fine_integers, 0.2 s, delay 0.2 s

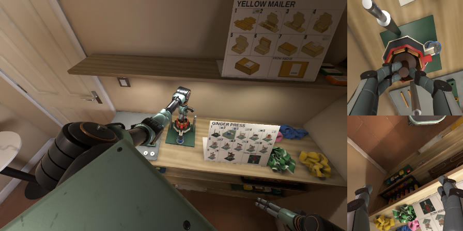R 420 -269 1036, 25 0 -97, 0 100 0, 126, tips 0 -75 146, 12 74 147, -12 74 147. L 591 387 1031, 3 -1 -100, -98 -21 -3, 12, tips 0 15 145, 12 -14 147, -12 -14 146. Base. Head 41 48. Camera 113 53 1705, 50 44 -74, 66 -75 0
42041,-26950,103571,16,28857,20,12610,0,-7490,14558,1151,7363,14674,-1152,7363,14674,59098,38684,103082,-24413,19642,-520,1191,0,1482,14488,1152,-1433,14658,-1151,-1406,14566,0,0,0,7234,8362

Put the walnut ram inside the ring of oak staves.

42019,-26952,103578,14,28848,3,12610,0,-7487,14559,1152,7360,14675,-1152,7360,14675,59115,38677,102337,-24414,19639,-514,56,0,465,14081,1151,-505,14338,-1151,-665,14267,-4,3,-1,7212,8366
